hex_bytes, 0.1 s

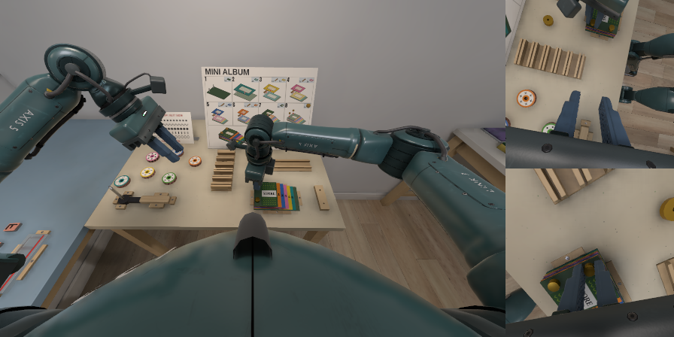R 16 451 316, 0 100 0, 26 0 96, 14. L -191 292 298, 43 90 0, 0 0 -100, 26. Base. Head 0 50. Camera 1294, 0 76 64, 100 0 0

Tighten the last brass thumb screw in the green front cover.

8008008008007FFA9AEE1800800800800800800C29800800800800800
